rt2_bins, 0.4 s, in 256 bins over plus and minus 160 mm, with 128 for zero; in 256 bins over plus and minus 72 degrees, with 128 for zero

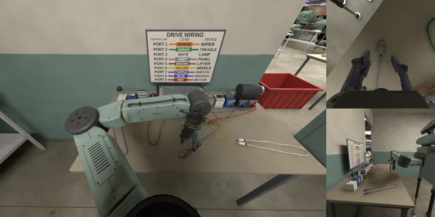R 542 -115 67, 0 0 -100, 74 67 0, 56. Base. Head 0 40. Camera 241 0 542, 77 0 -64, 0 -100 0

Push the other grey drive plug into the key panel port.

0 130 126 109 130 130 122 190 128 128 128 128 128
